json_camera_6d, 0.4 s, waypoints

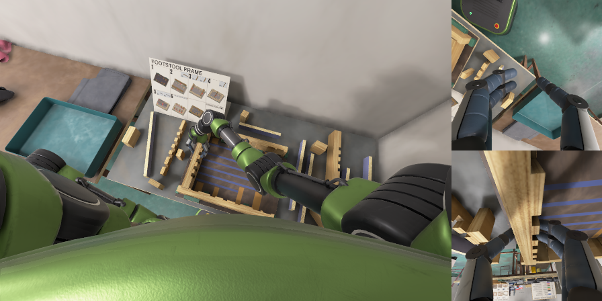R -138 11 974, -10 70 71, 96 25 -12, 30, tips 0 -24 145, 12 23 146, -12 23 147. L -501 147 656, 0 36 93, -95 30 -11, 33, tips 0 25 145, 12 -24 147, -12 -24 147. Base. Head 0 69. Camera 1778, 0 -36 -93
{"right": {"position": [-0.138, 0.011, 0.974], "rotation": [0.259, -0.671, 0.695, 0.961, 0.251, -0.117], "gripper": 0.030, "thumb": [0.000, -0.024, 0.145], "index": [0.012, 0.023, 0.146], "middle": [-0.012, 0.023, 0.147]}, "left": {"position": [-0.501, 0.147, 0.656], "rotation": [0.320, 0.883, -0.344, -0.947, 0.299, -0.115], "gripper": 0.033, "thumb": [0.000, 0.025, 0.145], "index": [0.012, -0.024, 0.147], "middle": [-0.012, -0.024, 0.147]}, "base": [0.000, 0.000, 0.000], "head": [-0.002, 1.201]}

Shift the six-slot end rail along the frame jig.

{"right": {"position": [-0.140, 0.015, 0.986], "rotation": [0.258, -0.671, 0.696, 0.961, 0.252, -0.114], "gripper": 0.015, "thumb": [0.000, -0.007, 0.139], "index": [0.012, 0.008, 0.141], "middle": [-0.012, 0.007, 0.140]}, "left": {"position": [-0.501, 0.147, 0.656], "rotation": [0.320, 0.883, -0.343, -0.947, 0.298, -0.116], "gripper": 0.033, "thumb": [0.000, 0.026, 0.146], "index": [0.012, -0.024, 0.147], "middle": [-0.012, -0.024, 0.147]}, "base": [0.000, 0.000, 0.000], "head": [-0.001, 1.200]}
